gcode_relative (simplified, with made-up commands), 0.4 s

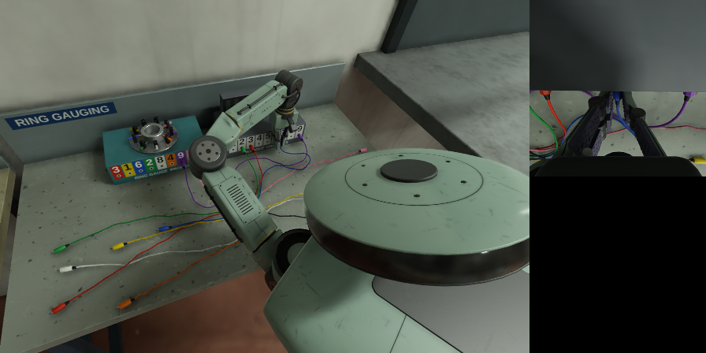R 555 -416 57, -1 1 -100, -50 -87 0, 13. Base. Camera 168 288 792, 34 -55 -76, -80 -60 8

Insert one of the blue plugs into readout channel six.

G91 G1 X11.7 Y-7.5 Z0.1 A0.0 B0.0 C0.0 S0.1
M100 (base) -0.2 0.3 0.0
